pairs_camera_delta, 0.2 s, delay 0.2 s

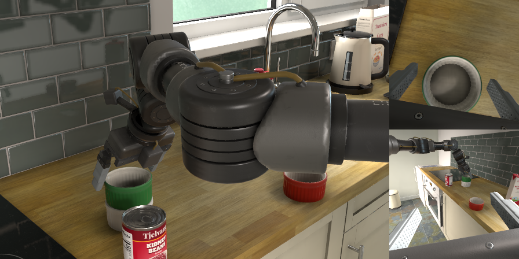R 653 -85 914, -97 15 -19, -24 -58 78, 110. L -128 82 916, -35 64 68, 75 -24 61, 110. Camera 508, 0 -93 -36

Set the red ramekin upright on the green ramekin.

R: position x=+1 y=+0 z=-1 rotation rx=+0.0 ry=+0.0 rz=+0.0 | L: position x=+61 y=-48 z=-16 rotation rx=-0.3 ry=+6.2 rz=+2.3
